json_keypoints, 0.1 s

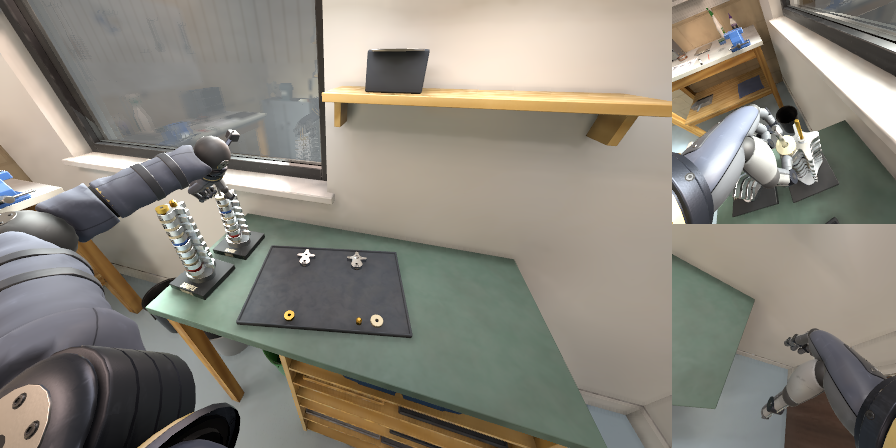R 515 -359 279, 0 0 -100, 100 0 0, 96, tips 15 -12 123, 21 106 124, 4 106 125, -13 107 122, -28 104 102. L 471 662 211, 34 10 -94, 26 -96 0, 21, tips 16 -21 106, 17 -71 108, 6 -44 66, -10 -42 58, -22 -40 52. Base. Head 30 36. Camera 126 44 559, 69 41 -59, 51 -86 0
{"right": {"points": [515.1, -359.1, 398.7, 457.0, -359.0, 278.8, 573.0, -359.0, 278.6], "thumb": [14.9, -12.0, 123.1], "index": [21.1, 105.6, 124.2], "middle": [3.9, 106.3, 125.3], "ring": [-12.5, 106.7, 121.6], "little": [-28.2, 104.4, 102.2]}, "left": {"points": [430.1, 650.8, 323.5, 476.1, 642.4, 211.1, 465.2, 682.3, 211.3], "thumb": [15.7, -21.1, 106.5], "index": [16.7, -71.2, 108.0], "middle": [6.5, -43.6, 66.3], "ring": [-10.0, -41.7, 57.9], "little": [-21.5, -40.5, 52.5]}, "base": [0.0, 0.0, 0.000], "head": [0.531, 0.634]}

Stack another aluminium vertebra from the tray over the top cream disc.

{"right": {"points": [515.1, -359.4, 398.6, 457.0, -359.4, 278.7, 573.0, -359.4, 278.6]}, "left": {"points": [430.0, 650.7, 324.0, 476.5, 640.4, 211.6, 464.6, 684.1, 211.7], "thumb": [15.4, -19.2, 106.4], "index": [16.3, -74.5, 107.8], "middle": [6.5, -43.6, 72.3], "ring": [-10.0, -40.7, 63.9], "little": [-21.4, -39.8, 57.0]}, "head": [0.530, 0.633]}
